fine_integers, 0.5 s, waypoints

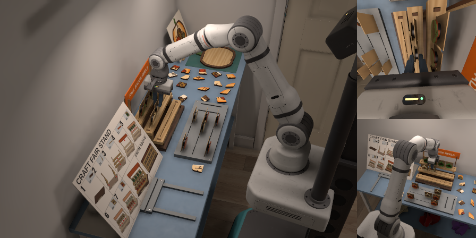R 627 -23 939, 9 0 -100, 99 13 8, 12. Camera 1 1181 2010, 31 -69 -65, -92 -40 -1
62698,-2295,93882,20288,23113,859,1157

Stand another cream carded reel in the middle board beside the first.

62694,-2277,93086,20287,23107,867,0
